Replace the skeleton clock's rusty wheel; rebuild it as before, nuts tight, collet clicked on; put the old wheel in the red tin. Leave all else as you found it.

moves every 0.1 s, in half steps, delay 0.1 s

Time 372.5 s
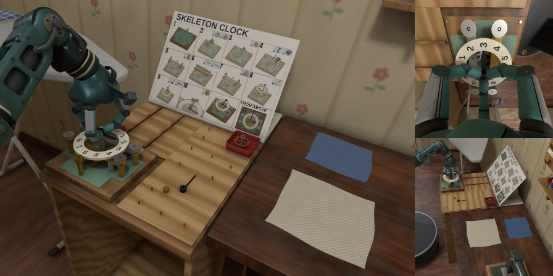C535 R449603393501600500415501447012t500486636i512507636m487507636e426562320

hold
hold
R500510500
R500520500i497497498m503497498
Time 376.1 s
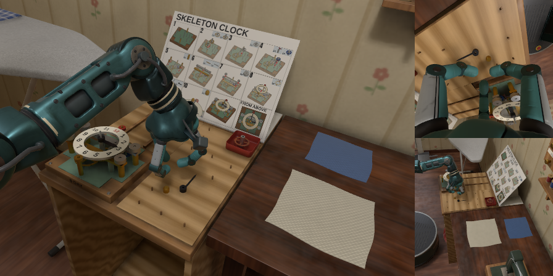C535 R493611374500600500400500492024t500480636i518510636m482510636e436561321

R517532493
R503518498
R500506500502502499500
hold
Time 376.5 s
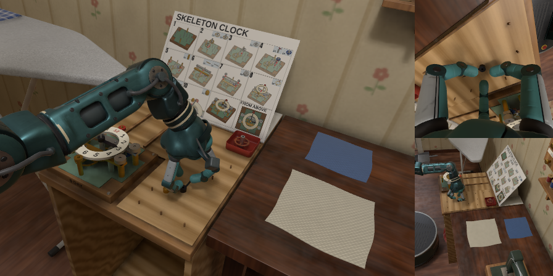C535 R497616373500600500400500496024t500480636i518510636m482510636e437561322

hold
hold
hold
hold
R501508504500512500500
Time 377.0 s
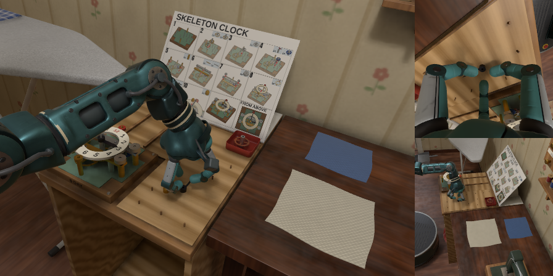C535 R497616373500600500400500497024t500480636i518510636m482510636e437561322

R501518509500522500500
R500530510500526500500
R500534507500522500500
R501532504
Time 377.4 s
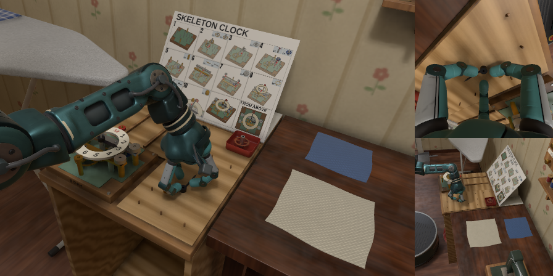C535 R497622375500600500401500513024t500480636i518510636m482510636e439560325

R501522502500504500500
R500510500
hold
R500500500
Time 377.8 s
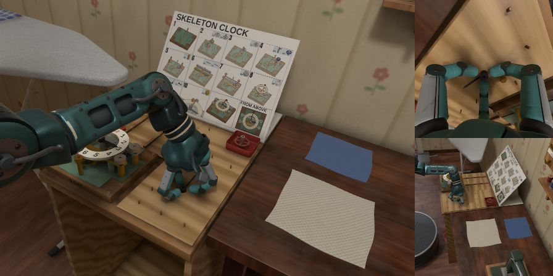C535 R497625375500600500401500515024t500480636i518510636m482510636e439560325

hold
Rt500503500i498499500m502499500
Rt500506500i496498500m504498500
hold
Rt500504500i496498500m504498500
Rt500504500i496498500m504498500
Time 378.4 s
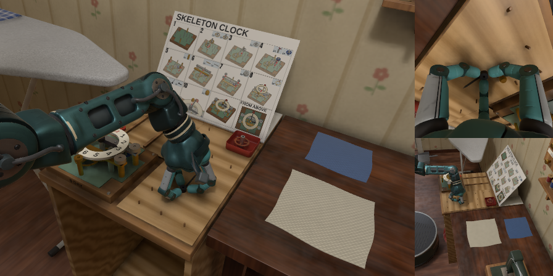C535 R497625375500600500401500514017t500484636i515509636m485509636e439560325

Ri496498500m504498500
Rt500499500i499500499m501499499
Rt500501498i497498497m503498497
R500498500i496498496m504497496
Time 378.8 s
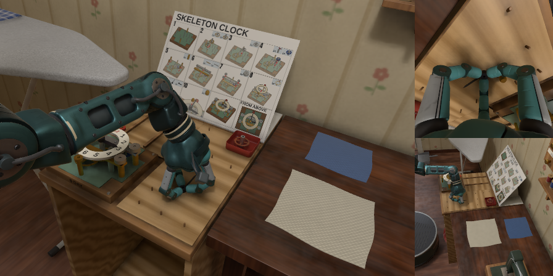C535 R497625375500600500401500514013t500486637i513508637m487507637e439560325

R500488500t500503498i495497497
R498472501i496498498
R488452504m504498498
R477436509500496500500
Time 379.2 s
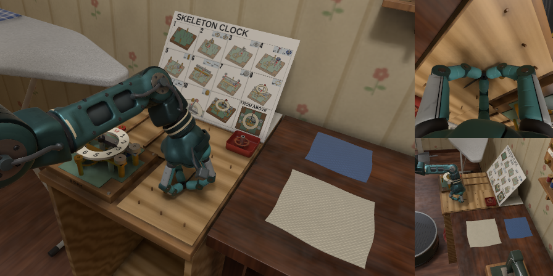C535 R496621375500600500401500514012t500486636i512507636m488507636e439560325

R457428515500494500500
R438430523500492500500
R423440529498490501500
R414452533498488501500
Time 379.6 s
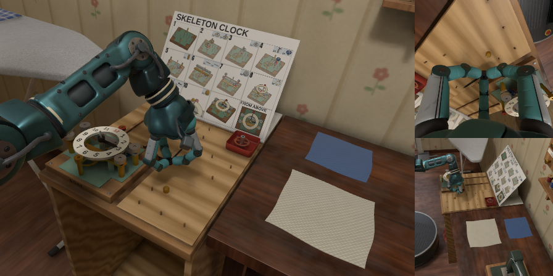C535 R484605379501600501400501509012t500486636i512507636m488507636e435561324

R406462536498488501500
R401470537498488501500
R401476537500490503500
R404482537501490502500
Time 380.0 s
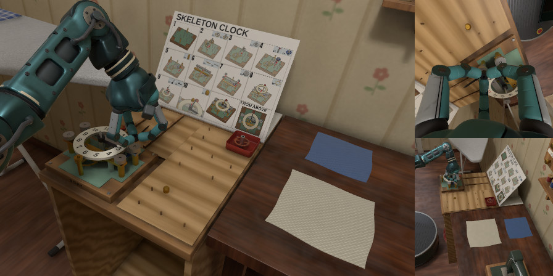C535 R465598387501600500400501501012t500486636i512507636m488507636e430561326

R412488534501492502500
R426496530498494501500
R455510519498496501500
R481522508
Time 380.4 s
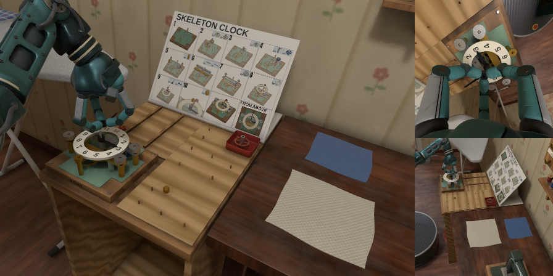C535 R450598393501600500400501496012t500486636i512507636m488507636e426560329

R497518500
R500506497501500502500
hold
hold
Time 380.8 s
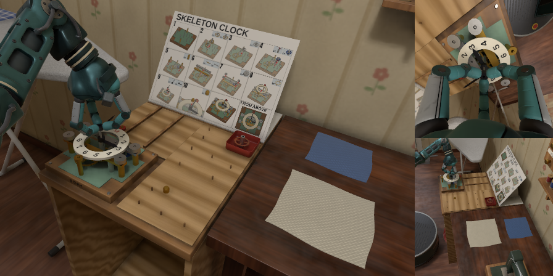C535 R449600393500600500400500496012t500486636i512507636m488507636e426560329

hold
hold
hold
R501506502500522500500t500503498i497497498m503497498
R500512503500540500500
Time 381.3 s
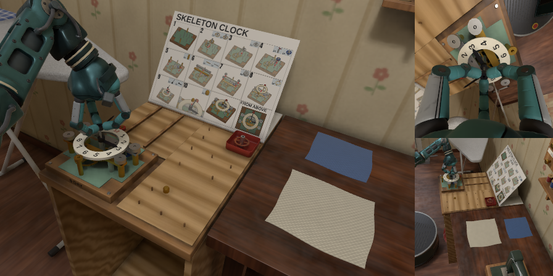C535 R449600393500600500400500497012t500486636i512507636m488507636e426560329

R498514501500532500500i497497498m503497498
R498514501500514500500i497497498m503497498
R500510500i497497498m503497498
Ri497497498m503497498
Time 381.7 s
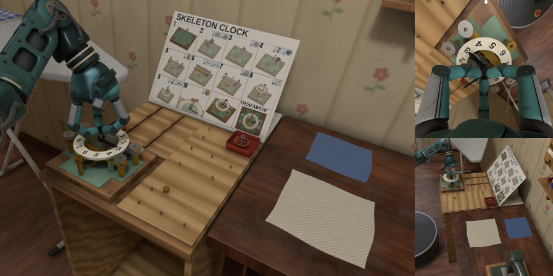C535 R449603393500600500401500516011t500486636i512507636m488507636e426559331

Ri497497498m503497498
Ri497497498m503497498
Ri497497498m503497498
Ri497497498m503497498
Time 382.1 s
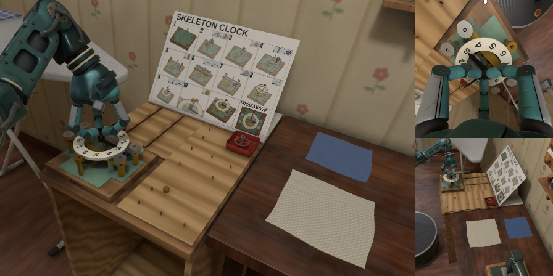C535 R449603393500600500401500516012t500486636i512507636m488507636e427559331

Ri497497498m503497498
Ri497497498m503497498
Ri497497498m503497498
Ri497497498m503497498
R500502500i497497498m503497498
R500510500i497497498m503497498
R500518500i497497498m503497498
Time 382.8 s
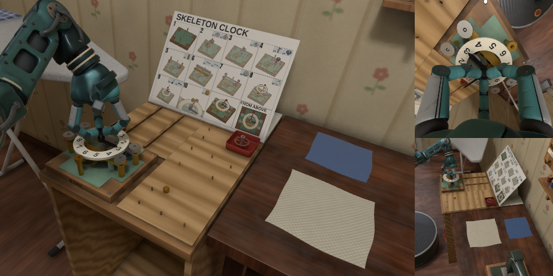C535 R449603393500600500401500516012t500486636i512507636m488507636e427559331

R500516500i497496498m503497498
Ri497496498m503497498
Ri497496498m503497498
Ri497496497m502497498
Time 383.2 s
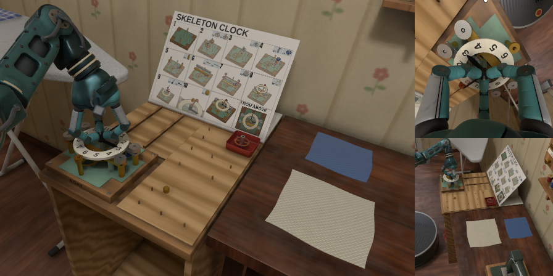C535 R449606393500600500401500516011t500486635i512507636m488507636e426560331

Ri498497499m502498499
Rt500501500i499499500m501499500
Rt500499500i501500500m499500500
Rt500498500i501501500m499501500
Rt500498500i502501500m498501500
Rt500497500i502501500m498501500
Rt500496500i504502500m496502500
Rt500496500
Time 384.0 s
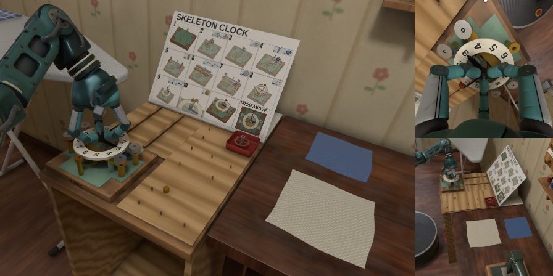C535 R449606393500600500401500516017t500483636i515508637m486508637e426560331

hold
hold
R500498500t500499501
R500486500
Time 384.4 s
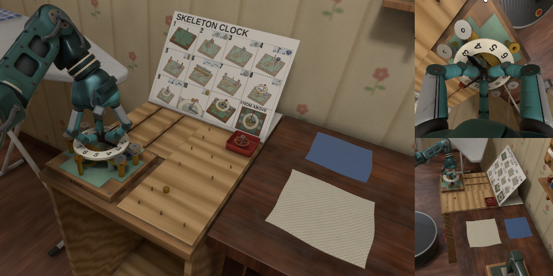C535 R449606393500600500401500516024t500480636i517510637m483510637e426560331

R503470498
R518458490500498500500m499500500
R537458479500496500500
R564476465500492500500
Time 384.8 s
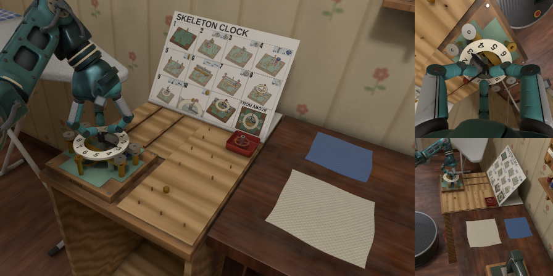C535 R451599392500600501401500515024t500479637i517510637m482510637e427559331

R586500455500490500500
R597520450500488500500
R597530450499486498500
R593536452499486498500
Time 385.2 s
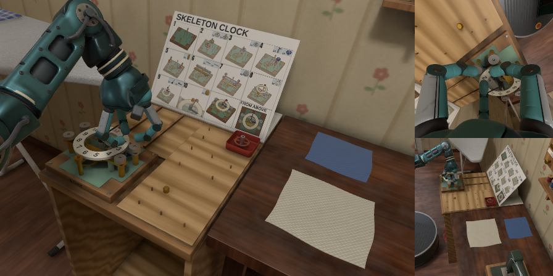C535 R471601381500600500400500506025t500479637i517510637m482510637e431561323

R588542456499486498500
R571552463502490499500
R552560473502492499500
R527554486501494497500
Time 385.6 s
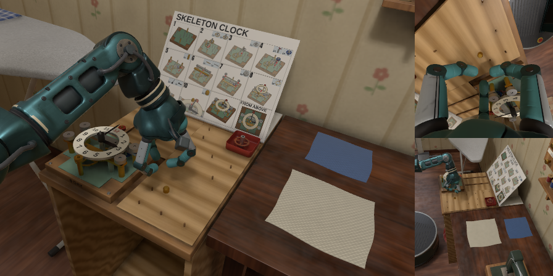C535 R485609374499600500400499499025t500479637i517510637m482510637e433562320

R511542495
R502522499
hold
hold
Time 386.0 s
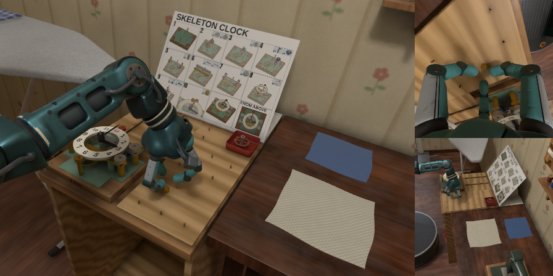C535 R488616373500600500400500497025t500479637i517510637m482510637e432562318

hold
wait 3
R500510503
R500520503
R500530503
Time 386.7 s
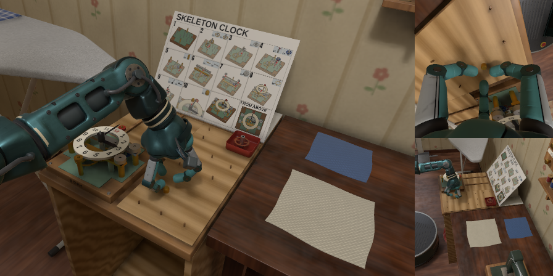C535 R488618373501600500400501497025t500479637i517510637m482510637e432562318

R498534501
R498532501
R500522500
R500510500
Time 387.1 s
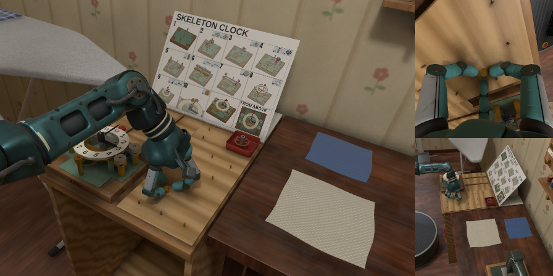C535 R487623374500600500400500497025t500479637i517510637m482510637e432562318

hold
hold
Rt500506500i496497500m504497500
hold
hold
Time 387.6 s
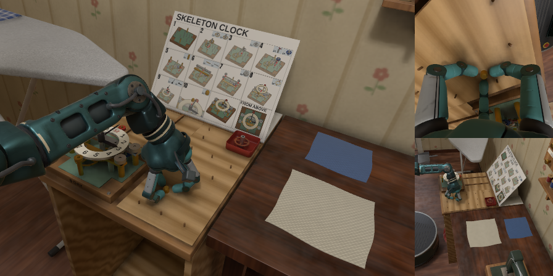C535 R487625374501600500400501497021t500482637i516509637m483510637e433562318

Rt500504500i495497500m505497500
Rt500504500
Rt500504500i495497500m505497500
Rt500500499i499499499m501499499
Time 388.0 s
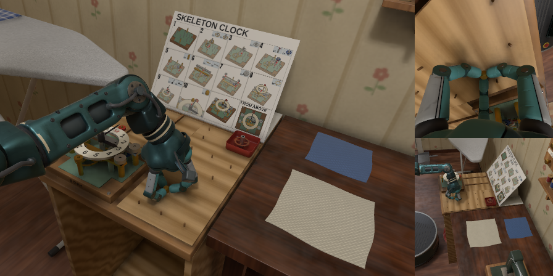C535 R487625374501600500400501497011t500486637i512507637m488507637e433562318

R500502500t500502497i496498496m504498496
Rt500503496i495497495m505497495
Rt500503497i495497496
R500492500m504498498
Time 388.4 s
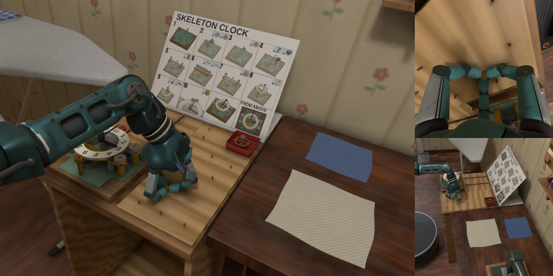C535 R487625374501600500400501497010t500487636i511507636m489506636e433562318

R500476500t500503499
R498454501t500502500i497498499m502499499
R492430503
R475418513t500502499
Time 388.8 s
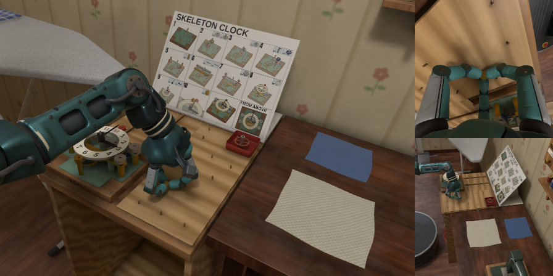C535 R487620374501600500400501497010t500487636i511506636m489507636e432562318

R451416524i497498497m503498498
R430428536t500503498i496497497
R413448546
R402464551
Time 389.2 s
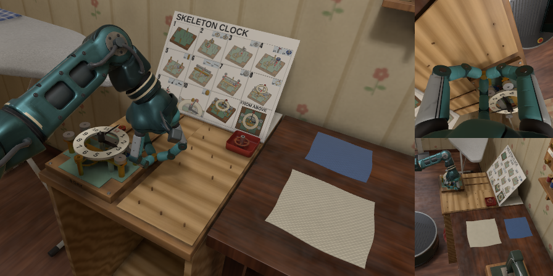C535 R479604378501600501400501497010t500486637i511506636m489507636e431562320

R397472552
R403480550t500503498
R411486547
R432498535
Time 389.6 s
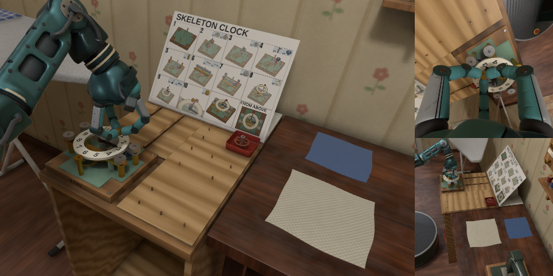C535 R456597389501600500400501497010t500487637i511506636m489507636e427560328

R462516519
R487522506
R498514501
hold
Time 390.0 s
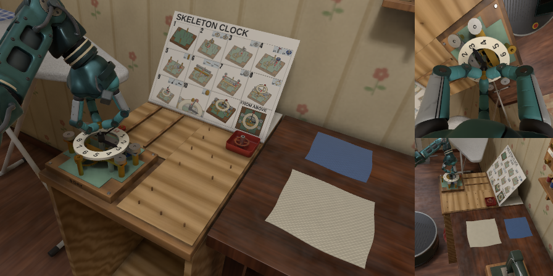C535 R449599393501600500400501497010t500487636i511506636m489507636e426560329

hold
hold
hold
hold
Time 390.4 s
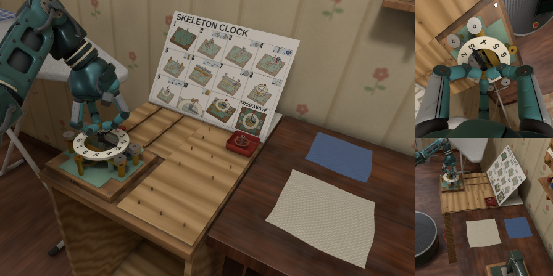C535 R449600393501600500400501497010t500487636i511506636m489507636e426560329

hold
R500506500m504497498
R499512498
R499514498
R500512500
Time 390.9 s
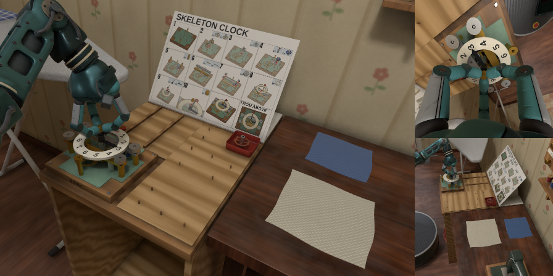C535 R449601393501600500400501497010t500487636i511506636m489506636e426560329

R500508500t500502498i498498498m502498498
Rm502498498
Rt500502499m502498498
Ri498498498m502498498
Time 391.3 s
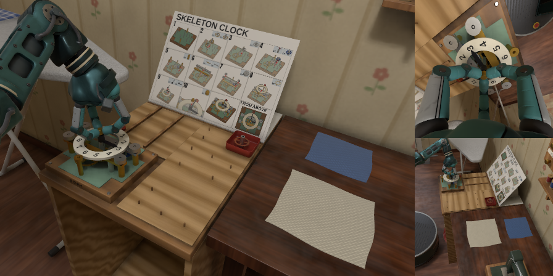C535 R449603393501600500400501497010t500487636i511507636m489507636e426560328

hold
hold
hold
Rt500501499i499499499m501499499
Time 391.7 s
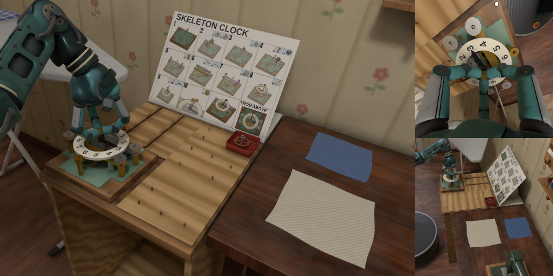C535 R449603393501600500400501497010t500487636i512507636m489507636e426560328

Rt500500499i499500500m500500501
Rt500499500i501500500m499500500
Rt500498500i502501500m498501500
Rt500497500m498501499
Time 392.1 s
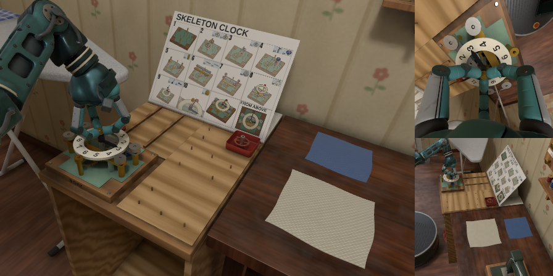C535 R449603393501600500400501497013t500485636i513507637m487507637e426560328

Ri502501500
Rm498501500
hold
R500496500
R500490500
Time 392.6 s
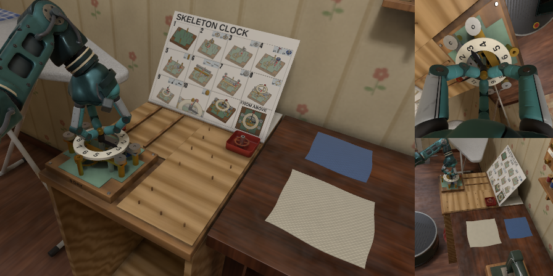C535 R449603393501600500400501497017t500483636i514508637m485509636e426560328

R501482502
R501480502
R500486500
R500494500
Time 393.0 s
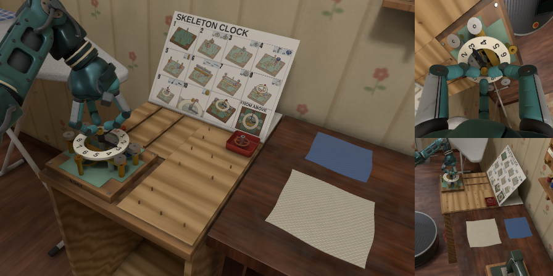C535 R449599393501600500400501497017t500483636i514508637m485509636e426560329

R500498500
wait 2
Rt500505500i496497500m504498500
hold
Rm504498500
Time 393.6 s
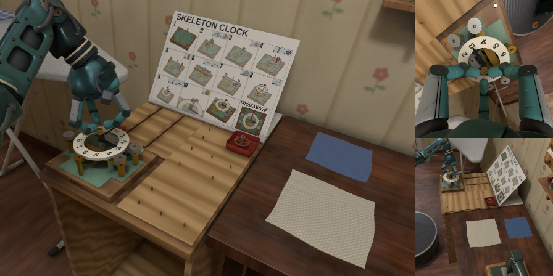C535 R449599393501600500400501497016t500484636i514508637m485508636e426560329

Rt500504501i495497500m504497500
Rt500504501i495497500m504498500
Rt500504500m504497500
Rt500505500i495497500m504497500
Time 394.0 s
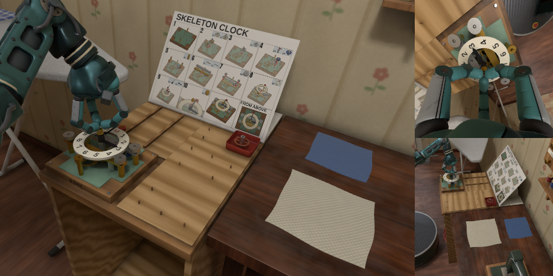C535 R449599393501600500400501497004t500490637i508505637m490506637e426560329

Rt500505500m505497500
R500502500t500502498i497498497m503499498
R500504500t500504497i495497496m504497497
R500508500t500505496i494497495m505497496
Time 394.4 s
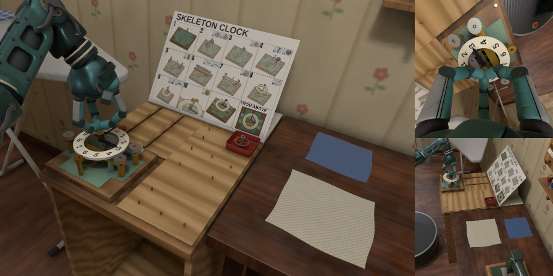C535 R449599393501600500400501497000t500492637i507504638m493504637e426560329

R500510500
R500512500
R500516500t500512491i484491487m514492488
R500518500t500519485i476486476m522487477
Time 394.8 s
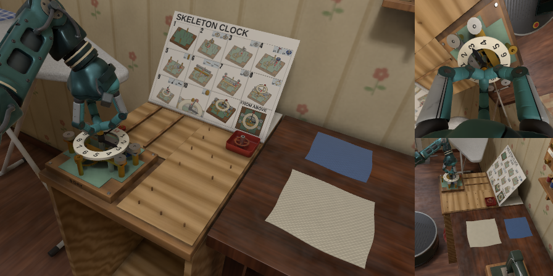C535 R449600393501600501400501497000t500493637i507504637m494504637e426560329

R500518500498498501500t500523480i472484468m526485469
Rt500522481m526485470
Ri472484469
R501510502
R501506502
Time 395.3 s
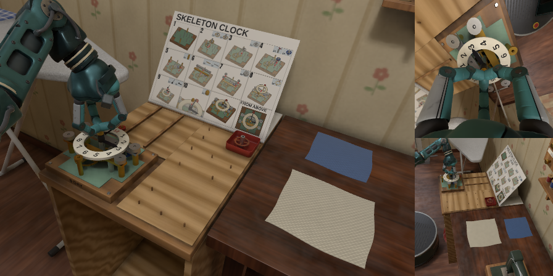C535 R449601393501600501400501496000t500494636i506503636m494503636e426560329

R501500502
R500494500
R500492500
R500494500t500521480
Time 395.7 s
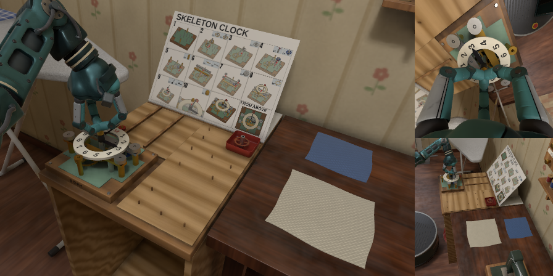C535 R449600393500600500400500496000t500494636i506503637m494503636e426560329

hold
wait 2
Rt500518482i475486472m524486473
Rt500507491i488493486m512493486
Rt500492499i505503497m495503497
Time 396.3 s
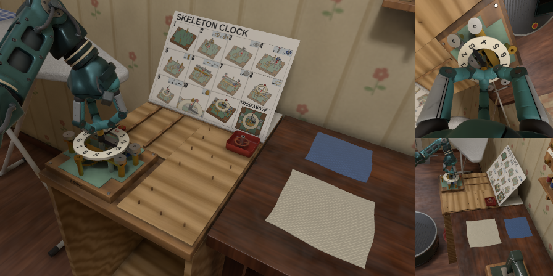C535 R449599393500600500400500496000t500494636i506503636m494503636e426560329

Rt500486501i512507500m489506500
Rt500487502m489506502
hold
Rt500498500i503502501
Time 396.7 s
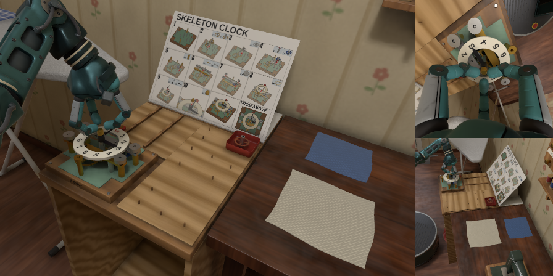C535 R449599393500600500400500496021t500481637i516509636m484509636e426560329

hold
R500504500
R500512500t500501500i499500500m501500500
R500518500
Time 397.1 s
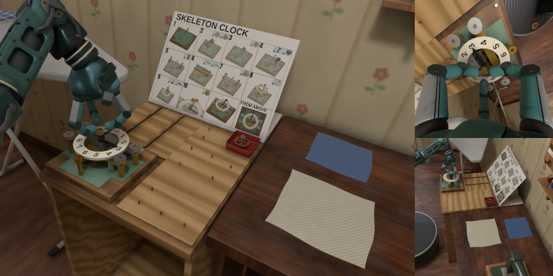C535 R449600393500600500400500496022t500481637i517510636m483510636e426560329

R500520500
R500514500
hold
R500502500
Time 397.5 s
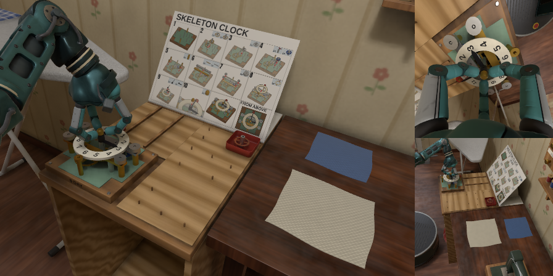C535 R449603393500600500400500496021t500481637i516509636m484509636e426560328

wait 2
Rt500505500i496498500m504498500
hold
Rt500505500i496498500m504498500
Rt500504500i496498500m504498500
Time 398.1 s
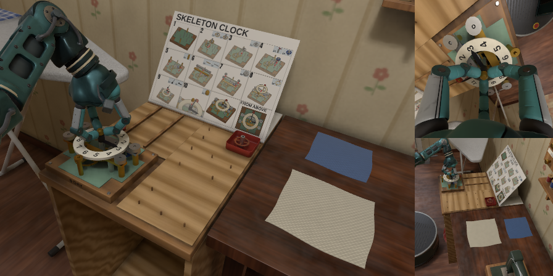C535 R449603393500600500400500496013t500486637i513508636m487507636e426560328

Rt500499500i496498500m504498500
Rt500500499i499500499m501500499
Rt500502497i497498497m503498497
Rt500505497i495497496m505497496
Rt500506496i493496495m506496495
hold
R500496500t500504498
